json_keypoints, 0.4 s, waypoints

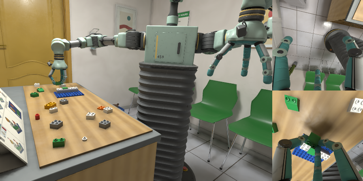R 108 -694 73, 0 0 -100, -79 62 0, 20, tips 0 -37 147, 7 5 145, -7 5 145. L 481 226 250, 0 0 -100, 0 -100 0, 142, tips 0 82 147, 71 -41 147, -71 -41 147. Base. Camera 1025 23 298, -95 -20 -23, -22 97 6
{"right": {"points": [107.9, -694.7, 193.1, 123.5, -706.6, 73.0, 91.7, -681.8, 73.2], "thumb": [0.0, -37.5, 146.9], "index": [7.2, 5.0, 144.6], "middle": [-6.7, 4.8, 144.9]}, "left": {"points": [481.4, 225.6, 369.5, 481.2, 144.6, 249.5, 481.1, 306.7, 249.6], "thumb": [0.0, 82.0, 146.6], "index": [71.1, -41.0, 146.5], "middle": [-71.1, -41.0, 146.5]}, "base": [0.0, 0.0, 0.000]}

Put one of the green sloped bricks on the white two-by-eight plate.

{"right": {"points": [122.0, -687.8, 197.8, 134.7, -686.0, 77.9, 109.2, -687.4, 77.8], "thumb": [0.0, -23.5, 142.8], "index": [6.1, -3.8, 141.7], "middle": [-5.6, -5.1, 141.8]}, "left": {"points": [481.5, 226.0, 369.5, 481.2, 144.9, 249.6, 481.2, 307.0, 249.5]}, "base": [0.0, 0.1, 0.000]}
